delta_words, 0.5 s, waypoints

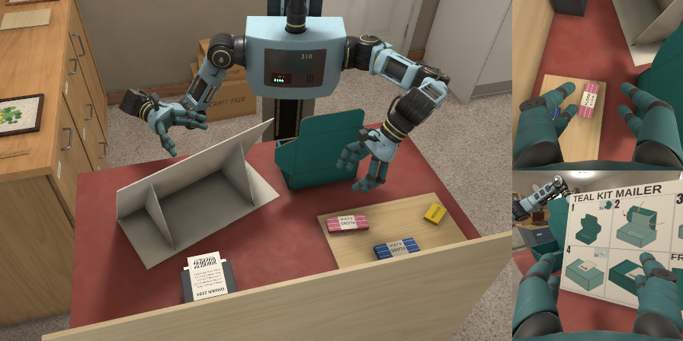R -198 835 937, 81 7 -59, -59 5 -81, 112, tips 19 -66 131, 19 66 131, -19 66 131, -19 -66 131. L 237 797 740, -53 83 -19, -36 -1 93, 61, tips 19 38 131, 19 -38 131, -19 -38 131, -19 39 131. Base. Camera 975, 0 72 69, 100 0 0

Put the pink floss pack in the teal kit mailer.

R right 0 tipaway 0 L left 7 down 104 near 25 cw 15 open 1t500501500i500500500m500500500r500500500 B500500500
